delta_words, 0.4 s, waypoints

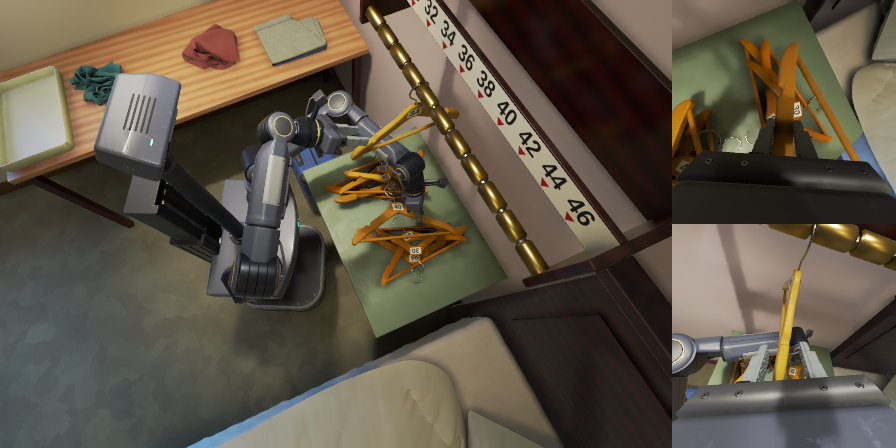R 27 693 470, 82 51 27, 47 -31 -83, 44. L 247 1043 381, 28 89 -36, -26 -29 -92, 27. Base. Camera 1966, -4 95 32, 100 4 0

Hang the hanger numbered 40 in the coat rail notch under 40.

R left 42 down 33 near 18 tipnear 17 ccw 4 tipright 2 close 6 L left 37 up 16 away 40 tipnear 13 ccw 9 tipleft 8 close 27 B500500500
